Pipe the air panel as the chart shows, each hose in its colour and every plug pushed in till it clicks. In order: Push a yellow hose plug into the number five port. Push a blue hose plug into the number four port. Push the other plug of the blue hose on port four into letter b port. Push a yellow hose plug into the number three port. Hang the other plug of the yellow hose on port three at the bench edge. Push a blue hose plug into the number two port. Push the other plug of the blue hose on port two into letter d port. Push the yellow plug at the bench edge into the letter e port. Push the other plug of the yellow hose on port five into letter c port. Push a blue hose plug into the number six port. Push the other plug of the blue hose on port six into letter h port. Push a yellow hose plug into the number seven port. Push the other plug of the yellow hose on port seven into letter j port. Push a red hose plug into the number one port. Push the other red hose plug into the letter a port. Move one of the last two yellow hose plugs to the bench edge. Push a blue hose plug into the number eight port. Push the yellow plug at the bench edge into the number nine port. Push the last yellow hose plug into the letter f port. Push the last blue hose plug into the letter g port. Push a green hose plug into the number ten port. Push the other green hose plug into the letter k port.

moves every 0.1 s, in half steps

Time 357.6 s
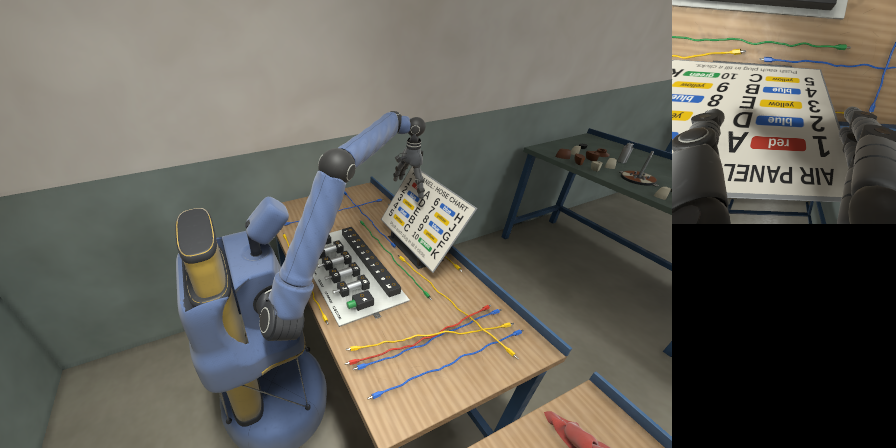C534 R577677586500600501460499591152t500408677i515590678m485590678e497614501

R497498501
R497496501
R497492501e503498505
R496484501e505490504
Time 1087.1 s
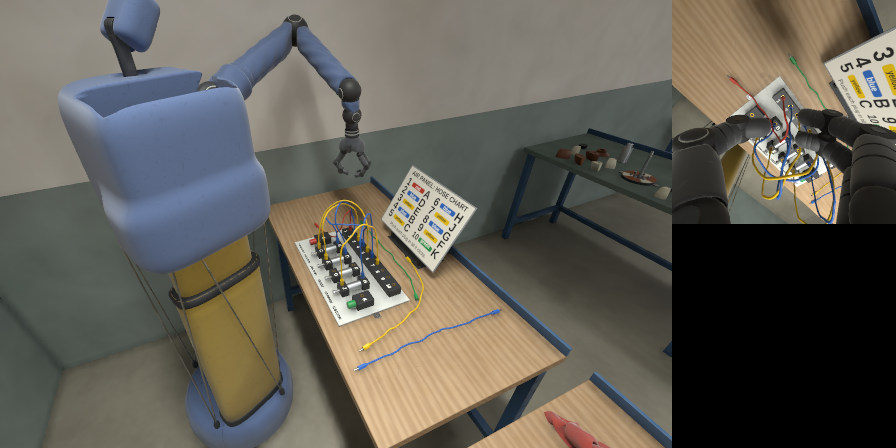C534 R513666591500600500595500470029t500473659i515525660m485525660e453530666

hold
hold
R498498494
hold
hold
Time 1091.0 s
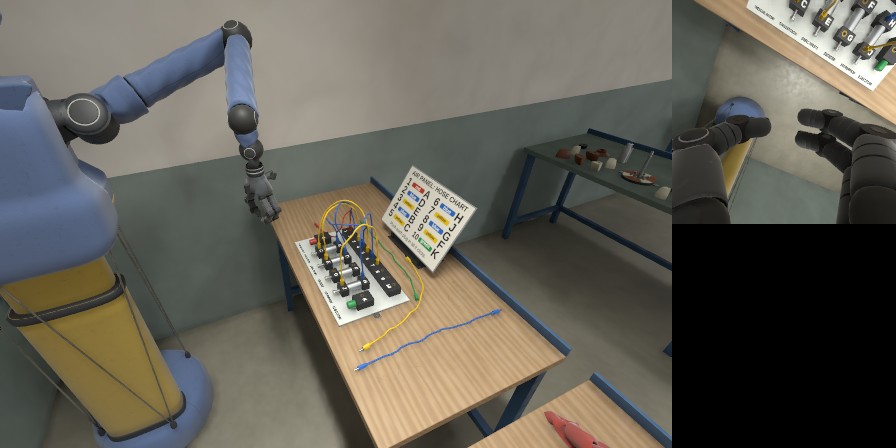C534 R430666507500600500576500435029t500473659i515525660m485525660e405530599

R513502510500506500500
R527504524500514500500
R533512541500532500500
R531520554501550499500
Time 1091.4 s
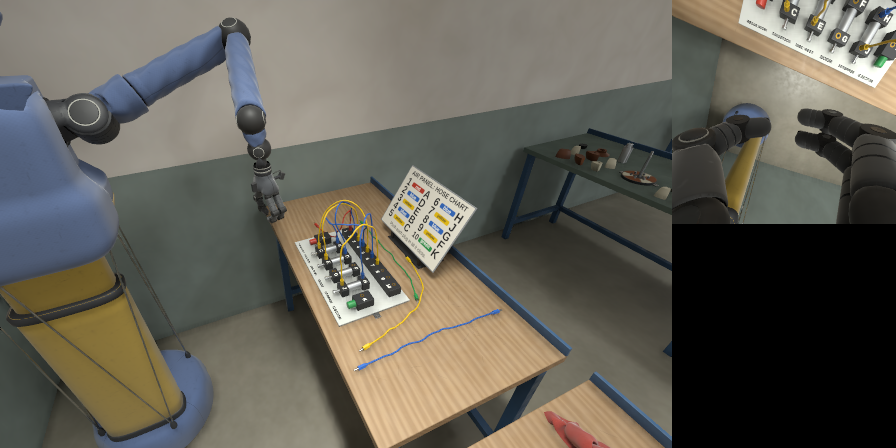C534 R436669513499600500564500423029t500473659i515525660m485525660e403528600

R523530565501568499500
R515534571499578499500
R503538571499586499500
R498536568500588497500
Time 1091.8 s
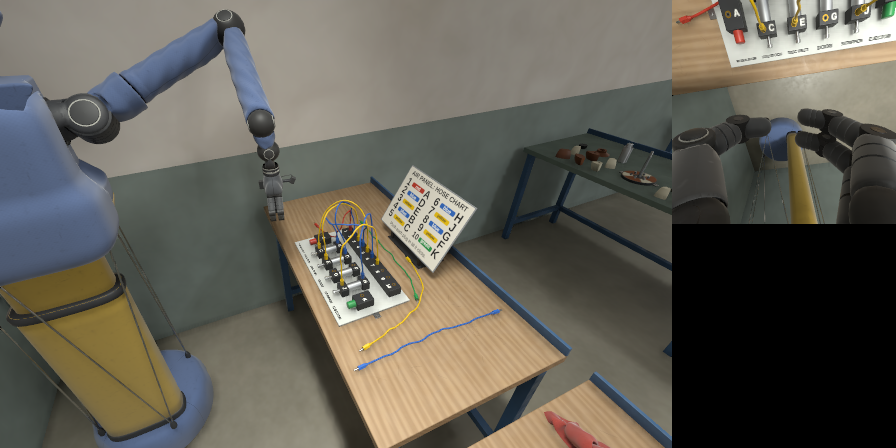C534 R439676527499600500512500401029t500473659i515525660m485525660e399522602

R493536561500588497500e489484503
R492534557500588497500e490488501
R489532554501590499500e494488497
R489534554501592499500
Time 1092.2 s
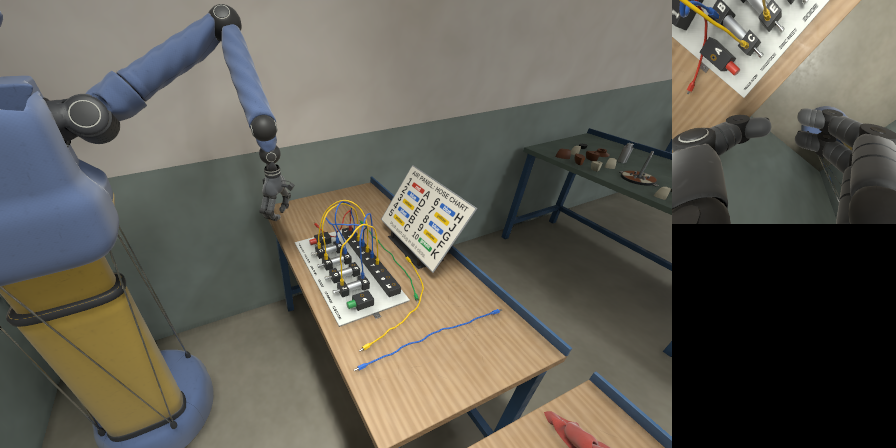C534 R437684540500600500450500413029t500473659i515525660m485525660e396518602

R492532554500592500500
R493534552499592499500
R495532551499592499500
R496532550501594499500e511502489
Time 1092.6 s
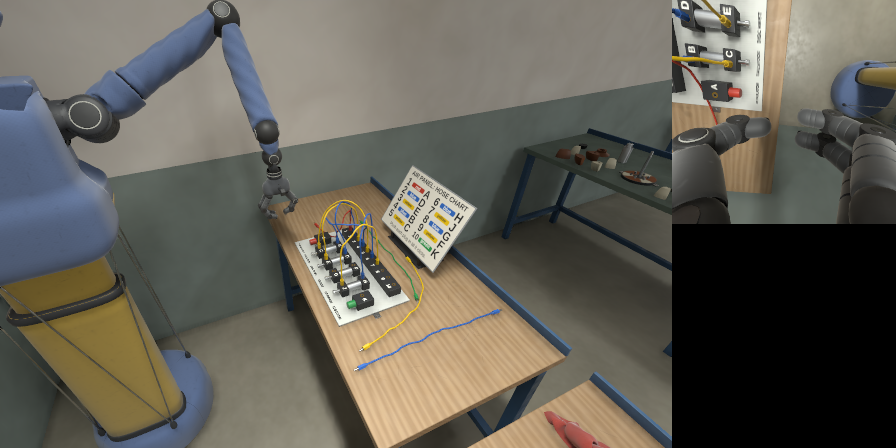C534 R436692552499600500407499463029t500473659i515525660m485525660e396514600

R499532550501594499500
R502534547500592497500
R506534548500592500500
R507532547500592500500
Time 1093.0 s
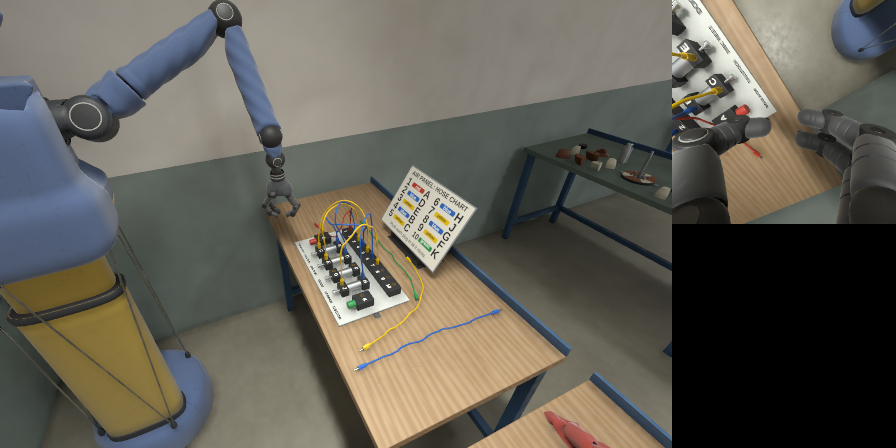C534 R437699562499600500404499529029t500473659i515525660m485525660e399514596

R512532548501592499500e525516480
R516532547500594497500e527520481
R519534547500594497500e531524477
R523534548501594499500e534528472
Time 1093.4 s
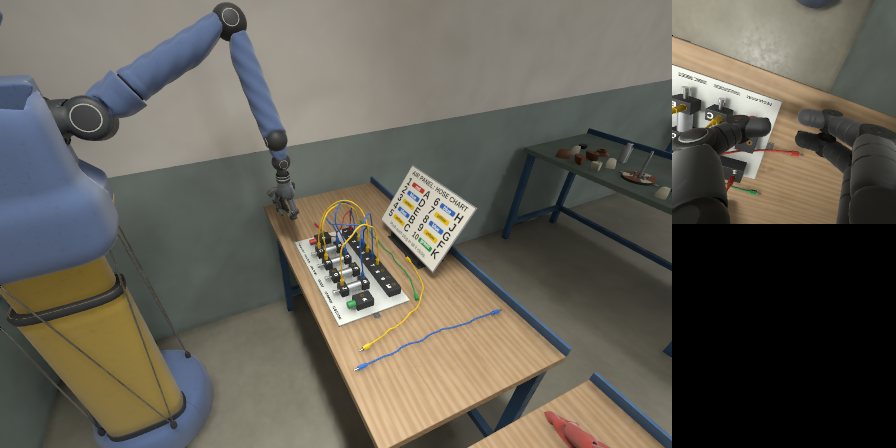C534 R440707573500600500443500582029t500473659i515525660m485525660e403516591

R527534547501596499500e535534473
R536534546501596499500
R541534546501598499500
R547536546501598499500
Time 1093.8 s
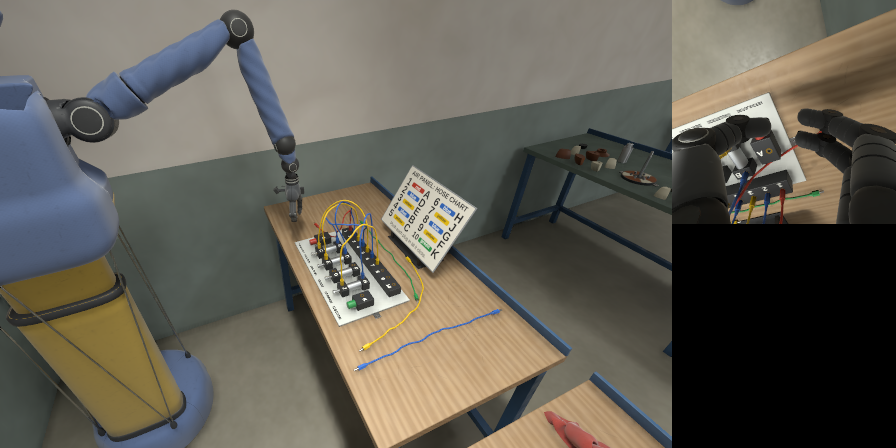C534 R447713582500600500501500600029t500473659i515525660m485525660e410521585

R553536546500598497500
R561536546500596497500
R568534545501592499500e535564481
R567532538501578499500
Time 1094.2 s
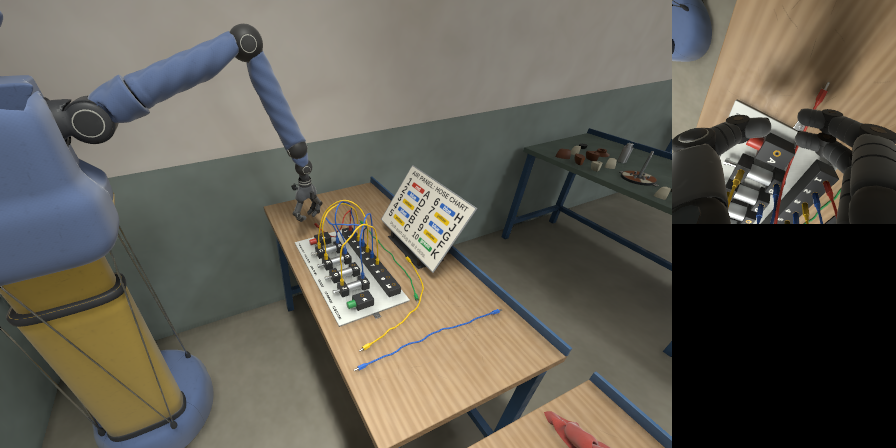C534 R462722593499600500570501571029t500473659i515525660m485525660e418531579

R560526531501562499500
R548518525501540499500e528552477
R540512517500522497500e527546473
R524506510e520536480
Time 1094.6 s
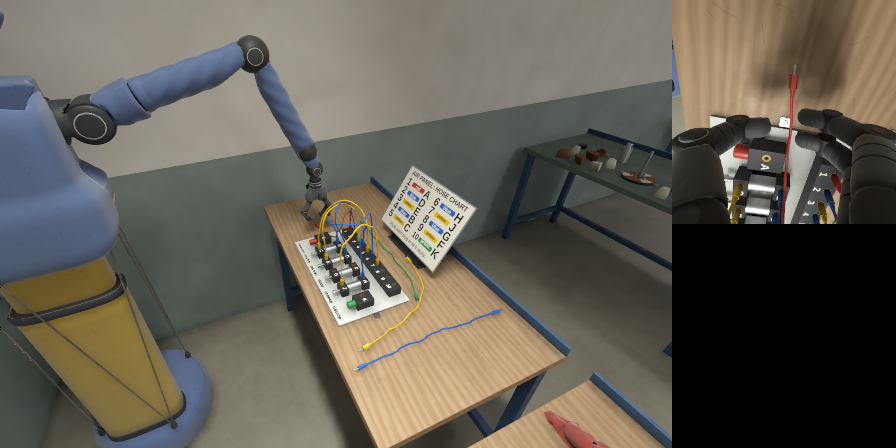C534 R472727598500600500586501551029t500473659i515525660m485525660e423539575

hold
R500498500
hold
hold
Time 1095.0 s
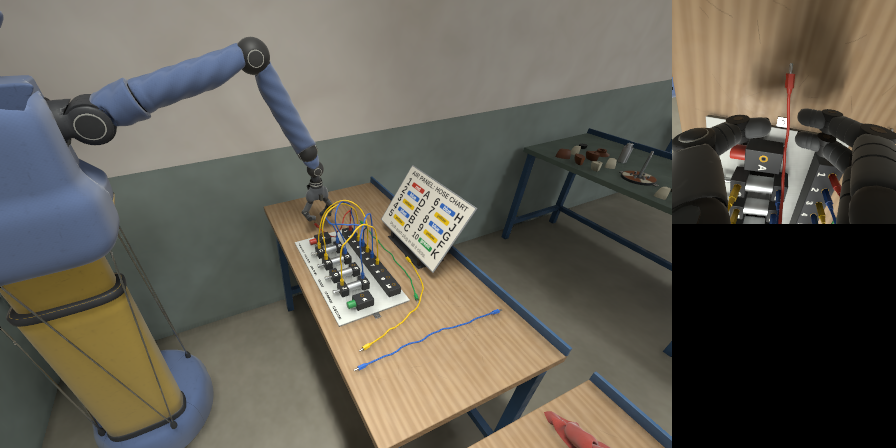C534 R472727598500600500586500551029t500473659i515525660m485525660e423541574

hold
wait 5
R499494499
hold
hold
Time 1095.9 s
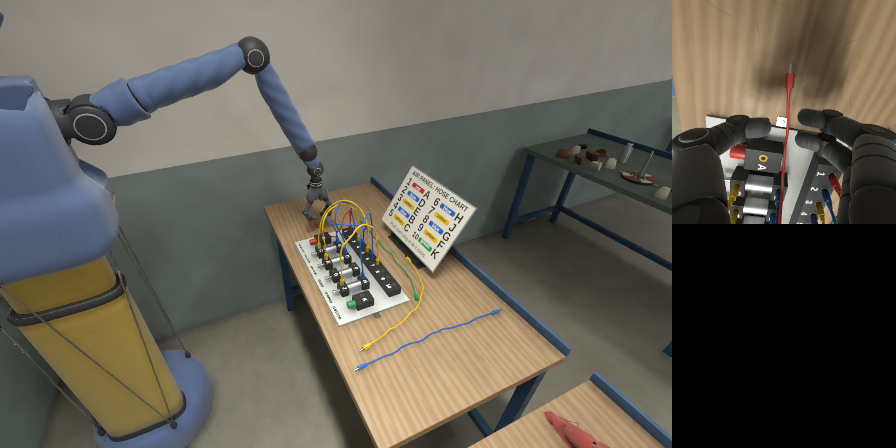C534 R473727598500600500586500551029t500473659i515525660m485525660e423540573

R499498499
hold
R497500500
R496510510
R492524520
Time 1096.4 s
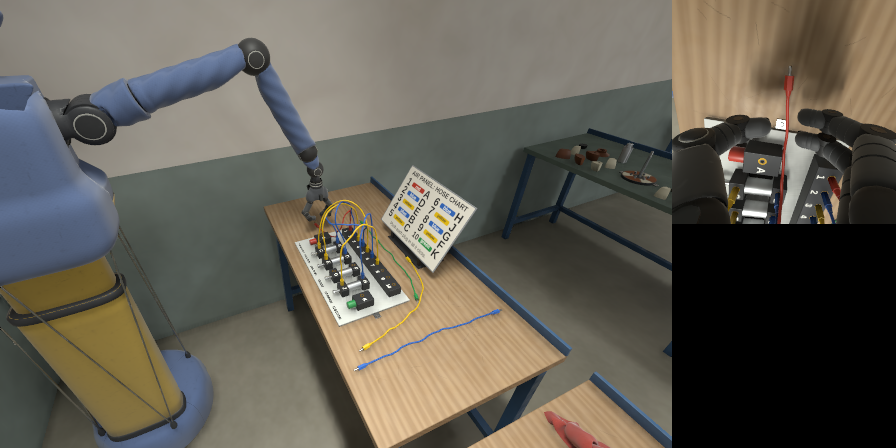C534 R472729600500600500586500551029t500473659i515525660m485525660e424541574

R489540531
R486552534
R489562528
R492562517
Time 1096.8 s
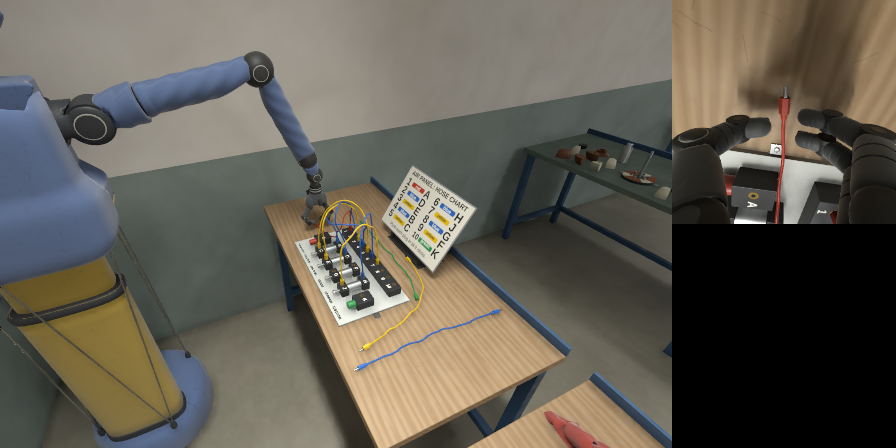C534 R470740606500600500586501551029t500473659i515525660m485525660e425552576

R496548507
R497532500
R497518497
R499510496
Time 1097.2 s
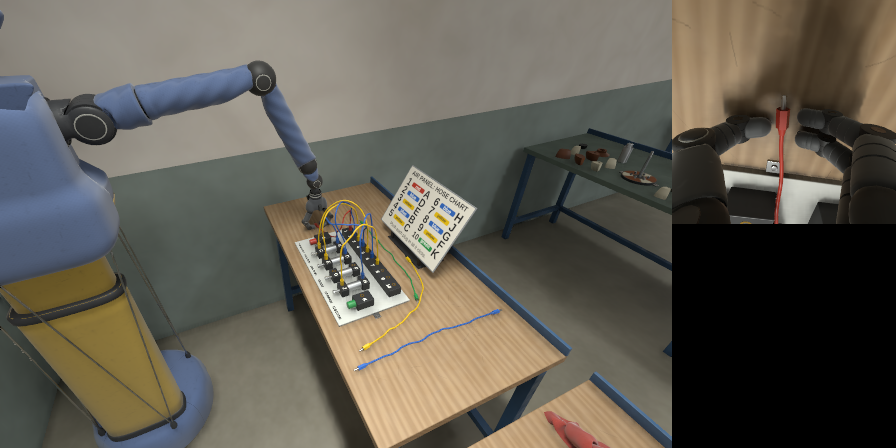C534 R470747607500600500586500551029t500473658i515525660m485525660e426559577

hold
hold
Rt500505500i500496500m500495500
R497504497
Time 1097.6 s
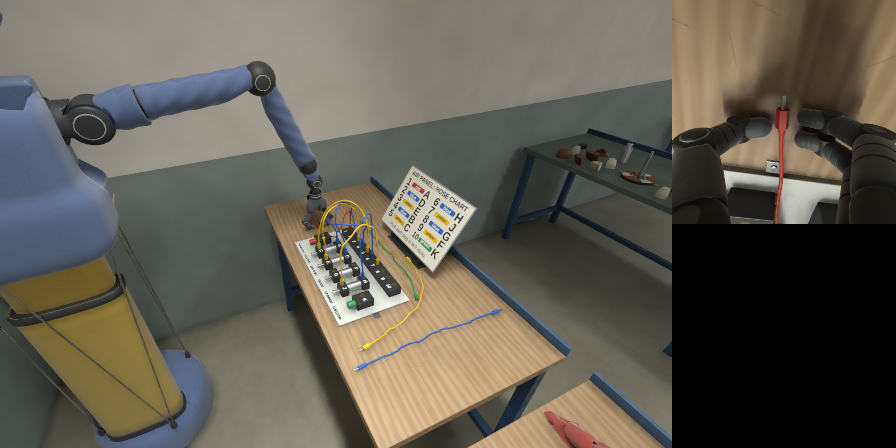C534 R470747607500600500586500551025t500475658i515523659m485523659e426560577

Ri500496501
R497502497t500503501i500496501m500496501
Ri500496501m500496501
Rt500503501i500496501m500496501
